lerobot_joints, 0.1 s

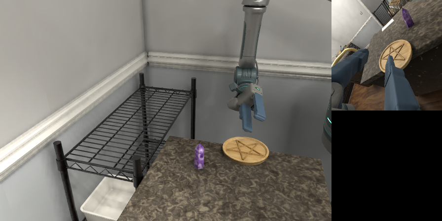R joints 7 63 114 73 70 63, 426 178 56, -16 92 -35, 54 -21 -81, 45. Torso joints 244. Camera 401 1020 526, 30 -84 -45, -95 -33 -3
{"j1.pos": 6.7, "j2.pos": 63.4, "j3.pos": 114.2, "j4.pos": 72.5, "j5.pos": 70.3, "j6.pos": 62.7, "grip.pos": 51, "t1.pos": 244.5}

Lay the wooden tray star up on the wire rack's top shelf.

{"j1.pos": 10.5, "j2.pos": 67.6, "j3.pos": 111.7, "j4.pos": 70.8, "j5.pos": 75.7, "j6.pos": 68.1, "grip.pos": 41, "t1.pos": 244.4}
